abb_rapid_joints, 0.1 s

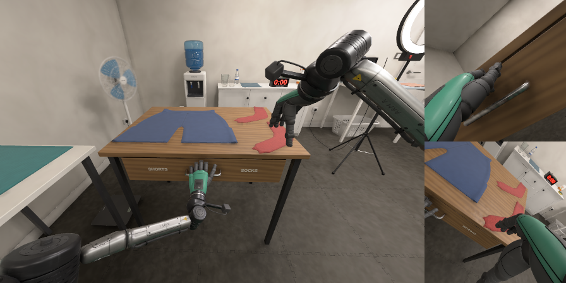R joints 89 45 -46 103 -123 100 -139, 587 -199 1029, 0 0 -100, 100 0 0, 96, tips 15 -12 123, 21 106 124, 4 106 125, -13 107 122, -28 104 102. L joints 67 20 -90 71 -46 -60 117, 708 37 741, 82 -2 -57, -57 -1 -82, 0, tips 64 -96 80, 23 -80 105, 5 -84 111, -13 -78 106, -32 -69 91. Torso joints 162. Base. Head 0 17. Camera 200 0 1226, 86 0 -51, 0 -100 0
T_ROB_R: MoveAbsJ [89.3,44.6,-45.8,102.8,-122.5,99.7,-138.5], vmax, fine, tool0;
T_ROB_R: g_MoveTo 96.0;
T_ROB_R: Set_thumb [14.9,-12.0,123.1];
T_ROB_R: Set_index [21.1,105.6,124.2];
T_ROB_R: Set_middle [3.9,106.3,125.3];
T_ROB_R: Set_ring [-12.5,106.7,121.6];
T_ROB_R: Set_little [-28.2,104.3,102.2];
T_ROB_L: MoveAbsJ [66.7,19.9,-89.5,71.3,-46.0,-60.2,117.4], vmax, fine, tool0;
T_ROB_L: g_MoveTo 0.0;
T_ROB_L: Set_thumb [64.2,-95.7,79.6];
T_ROB_L: Set_index [23.1,-80.1,104.7];
T_ROB_L: Set_middle [4.8,-84.2,110.9];
T_ROB_L: Set_ring [-13.4,-78.2,105.8];
T_ROB_L: Set_little [-32.1,-68.9,90.7];
Set_torso [162.1];
Set_base [0.0,0.0,0.0];
Set_head [0.0,17.2];

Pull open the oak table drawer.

T_ROB_L: MoveAbsJ [66.6,17.9,-91.3,67.2,-47.1,-59.9,121.0], vmax, fine, tool0;
T_ROB_L: Set_thumb [63.6,-95.9,79.7];
T_ROB_L: Set_index [23.1,-80.0,104.6];
T_ROB_L: Set_middle [4.7,-84.1,110.9];
T_ROB_L: Set_ring [-13.5,-78.8,105.7];
Set_base [0.1,0.0,0.0];
Set_head [-0.1,17.2];
